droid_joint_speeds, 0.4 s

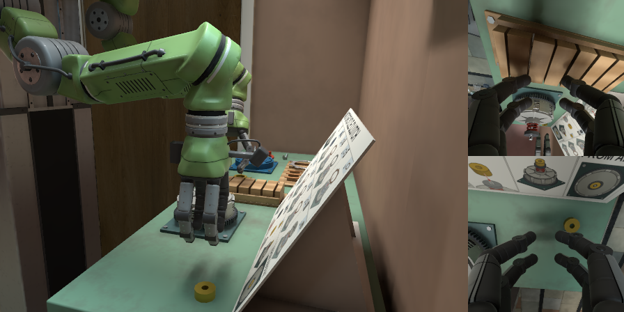R joints 3 -3 42 60 137 124 -149, 509 -214 79, -1 1 -100, 23 -97 -1, 25, tips 18 -21 147, 18 20 147, -18 20 146, -18 -21 146. L joints 8 -36 51 82 62 -112 -130, 400 132 82, 14 -42 -90, 95 32 0, 41, tips 19 28 147, 18 -29 146, -18 -28 146, -18 28 146. Torso joints 788. Base. Camera 727 -634 306, -37 90 -23, 92 39 2

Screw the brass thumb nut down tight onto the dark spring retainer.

[0.21, 0.30, -0.25, -0.28, 0.21, -0.36, -0.28, 0.80, 0.000, 0.000, 0.000, 0.000, 0.000, 0.000, 0.000, 0.000, 0.000, 0.000, 0.000, 0.000, 0.00, -0.01, 0.00, 0.01, 0.00, 0.00, 0.00, 0.68, 0.000, 0.000, 0.000, 0.000, 0.000, 0.000, 0.000, 0.000, 0.000, 0.000, 0.000, 0.000, 0.000, 0.000, 0.000, 0.000]
